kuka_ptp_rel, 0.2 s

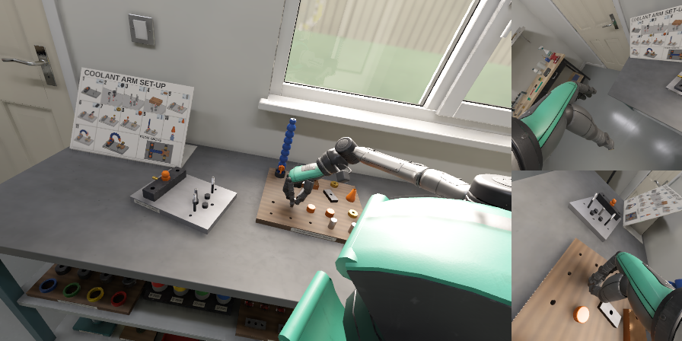R joints 106 113 -108 83 124 -59 -69, 322 -629 45, 0 0 -100, 91 42 0, 1, tips 15 36 125, 23 51 126, 6 52 126, -10 41 60, -21 40 54. L joints 122 -4 -49 55 51 -112 45, 556 -38 488, 0 0 -100, -100 0 0, 96, tips 15 12 123, 21 -106 124, 4 -106 125, -13 -107 122, -28 -104 102. Torso joints 200. Base. Head -53 26. Camera 135 -74 488, 45 -72 -53, -79 -60 14

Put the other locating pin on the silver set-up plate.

R: PTP_REL {A1 -0.31, A2 0.32, A3 1.52, A4 0.43, A5 -0.58, A6 -0.96, A7 0.88}
R: GRIP(0.0)
L: PTP_REL {A1 -0.02, A2 0.04, A3 0.01, A4 0.08, A5 0.01, A6 -0.03, A7 0.02}
